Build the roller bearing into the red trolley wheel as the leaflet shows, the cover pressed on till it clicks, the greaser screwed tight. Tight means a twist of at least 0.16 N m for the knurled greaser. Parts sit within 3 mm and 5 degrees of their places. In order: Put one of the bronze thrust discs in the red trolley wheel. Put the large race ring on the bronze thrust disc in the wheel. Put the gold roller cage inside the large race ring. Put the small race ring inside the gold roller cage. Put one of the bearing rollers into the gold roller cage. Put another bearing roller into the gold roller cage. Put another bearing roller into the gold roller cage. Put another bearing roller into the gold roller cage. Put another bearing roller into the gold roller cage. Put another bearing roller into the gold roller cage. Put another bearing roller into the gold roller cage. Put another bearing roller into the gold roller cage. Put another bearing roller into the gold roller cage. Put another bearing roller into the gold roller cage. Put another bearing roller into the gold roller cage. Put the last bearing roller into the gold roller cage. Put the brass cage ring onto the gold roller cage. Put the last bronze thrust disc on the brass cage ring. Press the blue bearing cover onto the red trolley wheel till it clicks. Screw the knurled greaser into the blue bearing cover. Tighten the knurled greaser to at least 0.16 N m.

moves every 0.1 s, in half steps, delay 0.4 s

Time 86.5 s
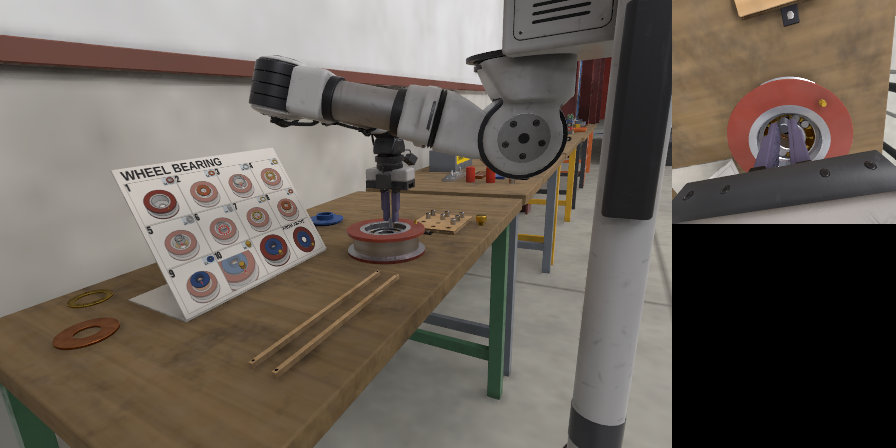C515 R530567492500600500583500444013e478489420

R500510500
R500510500
R500510500
R500512500
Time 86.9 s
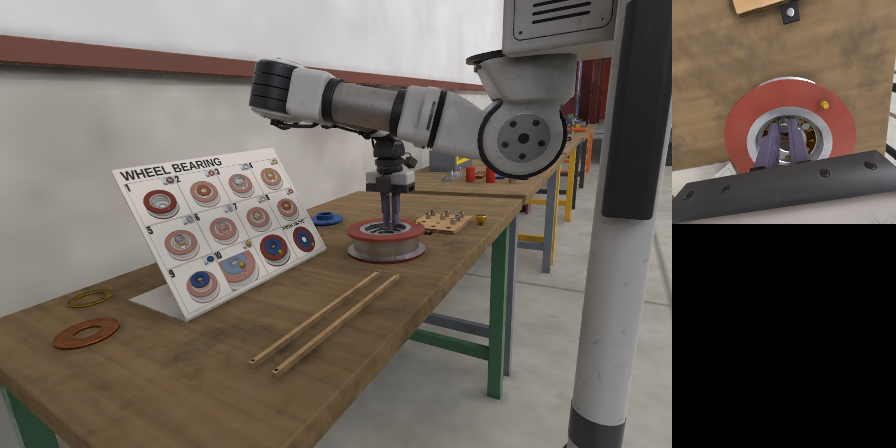C515 R530569492500600500583500444013e478490420

R500508500
R500504500
hold
hold
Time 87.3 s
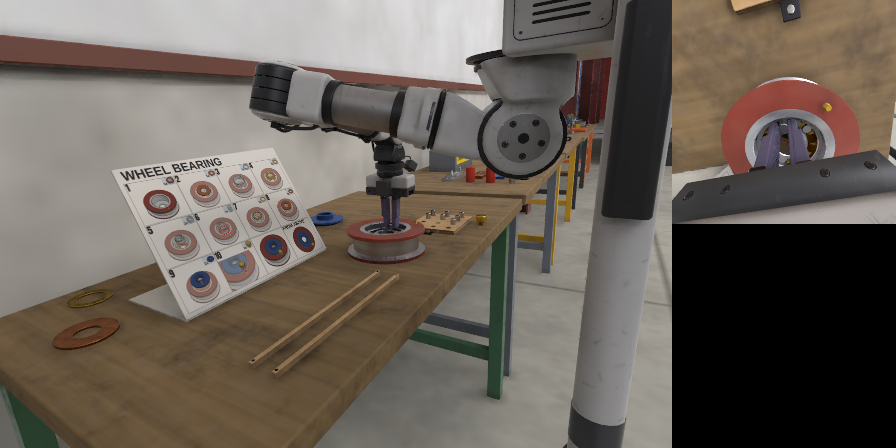C515 R530571492500600500583500444013e477491420

hold
R500500500500500500515
R500500500500500500506
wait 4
R500488500
